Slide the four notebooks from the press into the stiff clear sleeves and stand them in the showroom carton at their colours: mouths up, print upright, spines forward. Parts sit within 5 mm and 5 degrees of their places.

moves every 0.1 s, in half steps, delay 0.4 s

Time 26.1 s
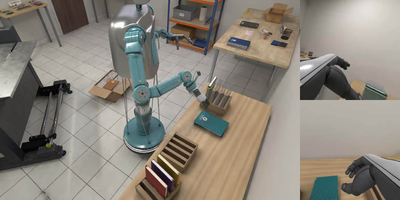C544 R582706453546587519531504405025t515527625i524566625m506567625e485671439 L569681594536541416409533476096t515512623i521394624m504394625e460677646

R439500406499528502500e455460479
R441498407499528502500e457462482
R439498408499528502500e460468488
R439498408499528502500e459474494
R436500409500528500500e461480499
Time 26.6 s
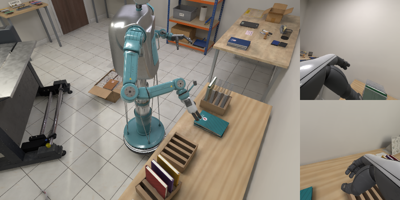C544 R567706427550587507507504400025t515527625i524566625m506567625e470662431 L569681594536541416409533476096t515512623i521394624m504394625e460677646

R435498411498528499500e464488504
R431500411497530501500e465492507
R430498413499530502500e468496509
R429500415500528500500e472498510
R427500416500528500500e475500509
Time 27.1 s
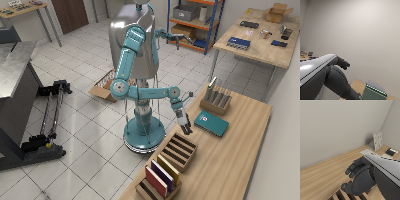C544 R550705403549587494482504402025t515527625i524566625m506567625e459653429 L569681594536541416409533476096t515512623i521394624m504394625e460677646

R427498416497528501500e482498508
R427498416499528502500e488498504
R429498415499528502500e496496500
R428500416499528502500e501498498
R428498416498528499500e506496496
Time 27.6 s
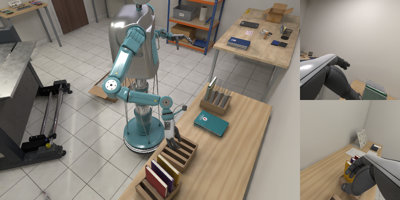C544 R532705379546587482458504409025t515527625i524566625m506567625e450652431 L569681594536541416409533476096t515512623i521394624m504394625e460677646

R433506421498526499500e511496494
R443518433497522501500e519498491
R463528454499516502500
R481530477
R494524493
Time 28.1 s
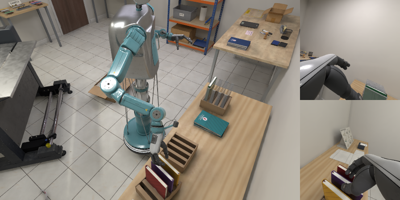C544 R512705357540587471436504423025t515527625i524566625m506567625e449651431 L569681594536541416409533476096t515512623i521394624m504394625e460677646

hold
hold
hold
hold
R500510500
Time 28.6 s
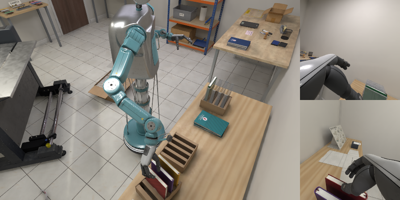C544 R503711346536587466428503431025t515527625i524566625m506567625e453652430 L569681594536541416409533476096t515512623i521394624m504394625e460677646

R500520500
R500534500
R502540501
R503534499
R501522498t500503500i500497500m500497500
R500512500499502497500t500506500i500495500m500495500
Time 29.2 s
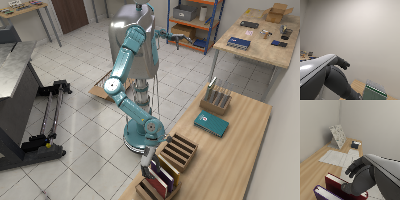C544 R503713346536587466428503431025t515527625i524566625m506567625e454653430 L569681594536541416409533476096t515512623i521394624m504394625e460677646

Ri500495500m500495500
R500502500500500500500t500505500i500495500m500495500
Rt500505500i500495500m500495500
R500500500t500500499i500499500m500495500
Rt500506498i499497499m500498499
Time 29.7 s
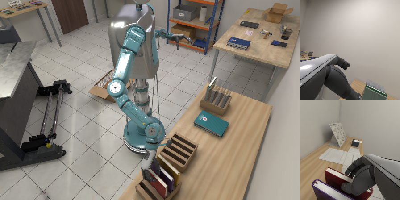C544 R504720346536587466428503431021t515529625i524564625m506565625e457657431 L569681594536541416409533476096t515512623i521394624m504394625e460677646

Rt501516494i498493497m500495496
Rt503525491i498489496m499491495
Rt503526490i498489496m499490495
Rt503524491
R500496500
R500492500
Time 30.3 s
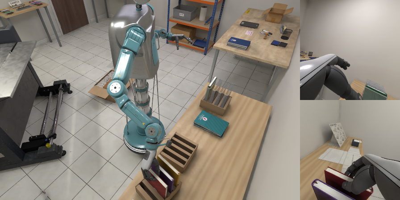C544 R504720346536587466428503431012t515532624i523560625m507560625e457657431 L569681594536541416409533476096t515512623i521394624m504394625e460677646

R500486500
R500472500e488482493
R500452500
R500428500
R499410502
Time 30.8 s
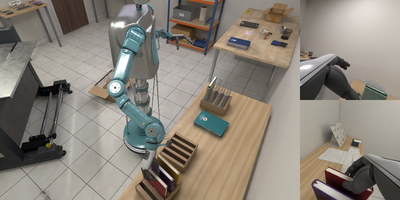C544 R503720346536587466428503431011t515534624i523560625m506560625e457657431 L569681594536541416409533476096t515512623i521394624m504394625e460677646

R499402502
R500398500e482468492
R500394500e487468490
R502394501e493472491
R502396501e499478491
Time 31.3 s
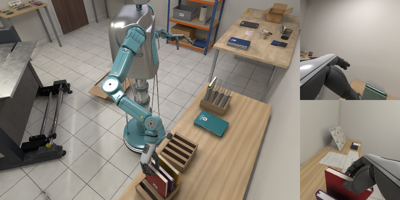C544 R503704346536587466428503431011t515534624i523560625m506560625e452651430 L569681594536541416409533476096t515512623i521394624m504394625e460677646

R500398500e504478491
R500408500e506480490
R500422500e508482490
R500444500e508486492
R500460500
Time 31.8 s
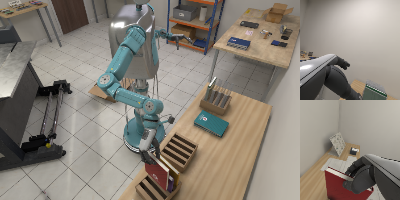C544 R504677346536587466428503431011t515534624i523560625m506560625e449644428 L569681594537541416409533476096t515512623i521394624m504394625e460678646

R500480500
R500490500
hold
hold
hold
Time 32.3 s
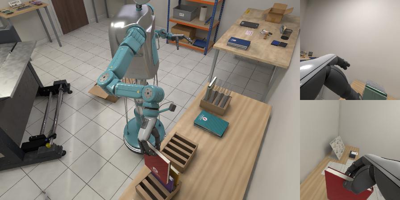C544 R503661346536587466428503431011t515534624i523560625m506560625e450640426 L569681594536541416409533476096t515512623i521394624m504394625e460677646

B500500503
B499500511
B498499522
B498498533
B497497543
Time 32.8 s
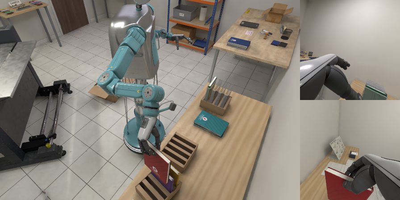C544 R504661346536587466428503431011t515534624i523560625m506560625e451639426 L569681594537541416409533476096t515512623i521394624m504394625e460677646

B496496553
B495495561
B495495567
B495495572
B495495576
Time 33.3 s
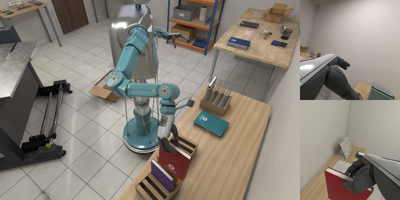C544 R526661350540587470436503423011t515534624i523560625m506560625e462640423 L562681604546541421412533466096t515512623i521394624m504394625e450677643

B494495577
B494495577
B495495575
B495495572
B495495566
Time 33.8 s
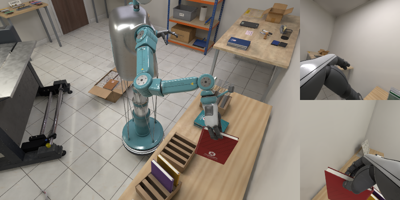C544 R576661367546587482459503409011t515534624i523560625m506560625e494639420 L543681621565541436424533443096t515512623i521394624m504394625e425677630

B495495559
B496496551
B497497542
B498498532
B499499521
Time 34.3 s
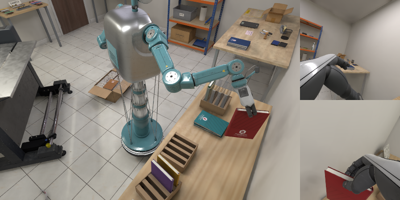C544 R620661398549587495485503401011t515534624i523560625m506560625e527639427 L519681634580541457443533425096t515512623i521394624m504394625e402677610

B499500509
hold
hold
hold
Ri498488495m500489495
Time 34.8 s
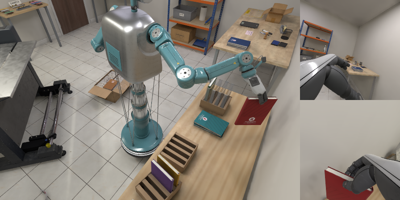C544 R637661416550587502498503400011t515534624i523560625m506560625e543639434 L507681637585541467453533418096t515512623i521394624m504394625e393677596

hold
hold
R499502508
R498510521499498502500
R497520540497496501500
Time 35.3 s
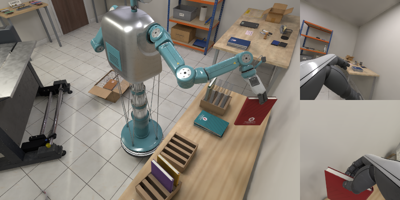C544 R637661416550587502498503400011t515534624i523560625m506560625e543640434 L507681637585541467452533418096t515512623i521394624m504394625e393677596

R496530557497494503500
R497536576494492504500
R497540592494490504500e512494503
R497536602494486504500e518484503
R497530607493484506500e527480507
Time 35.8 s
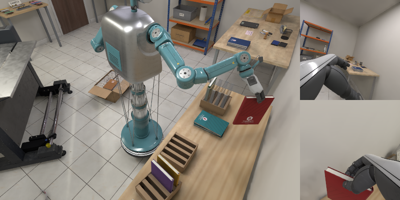C544 R637664422549587501500502400011t515534624i523560625m507560625e543640434 L507681637585541467453533418096t515512623i521394624m504394625e393677596

R498516610493482506500
R498504610493478506500
R499486608494474504500
R500474606494472504500
R499460601494470504500
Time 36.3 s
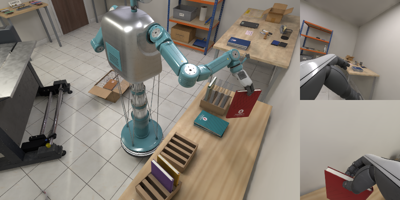C544 R636674447545589501511495401011t515534624i523560625m507560625e547638435 L507681637585541467453533418096t515512623i521394624m504394625e393677596

R498452599492468503500
R491452600493466501500
R482460601493466501500
R471468603493466501500
R463476601493466501500
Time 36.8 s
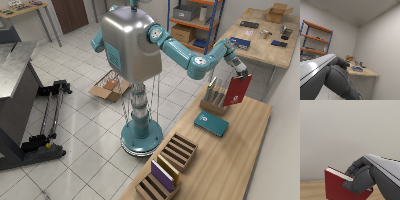C544 R636668474541591506535490407011t515534624i523560625m507560625e558630440 L507681637585541467453533418096t515512623i521394624m504394625e393677596

R457486599494466500500
R455492598492466499500e535454540
R454496589492470499500e534456544
R458500580494474500500
R468510562494480500500
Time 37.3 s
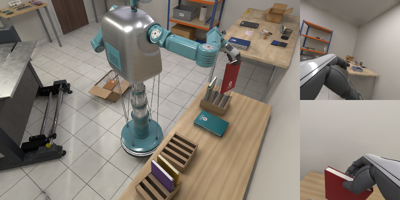C544 R629660501538592511561484423011t515534624i523560625m507560625e568617447 L507681637585541467453533418096t515512623i521394624m504394625e393677596

R477520545494486500500
R488522523496492500500e515480532
R495516507e506486518
R498506499498500499500
hold
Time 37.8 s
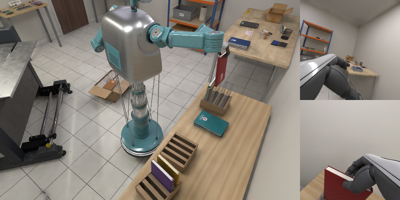C544 R619661522536592514577479440011t515534624i523560625m507560625e576605459 L507681637585541467453533418096t515512623i521394624m504394625e393677596

R500498500
hold
hold
R506506502500498500500
R510512506499496502500
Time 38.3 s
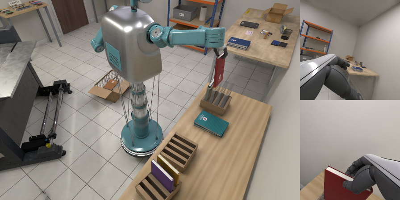C544 R618664524536592513578477442011t515534624i523560625m507560625e578602464 L507681637585541467453533418096t515512623i521394624m504394625e393677596

R511516509
R508514512500498500500
R502510512
R495502511
R494500510
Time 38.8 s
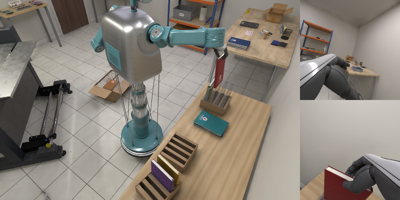C544 R620666524535593513580478444011t515534624i523560625m507560625e579603464 L507681637585541467453533418096t515512623i521394624m504394625e393677596

R495500513
R496500516
R498500514
R504504512
R508506508502500501500
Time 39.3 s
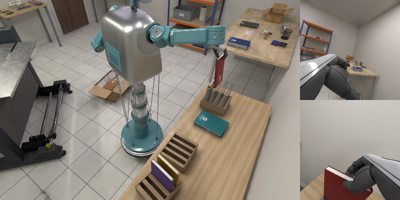C544 R620669527535593513580478444011t515534624i523560625m507560625e581602468 L507681637585541467453533418096t515512623i521394624m504394625e393677596

R507504505
hold
hold
Rt503522492i499489496
hold
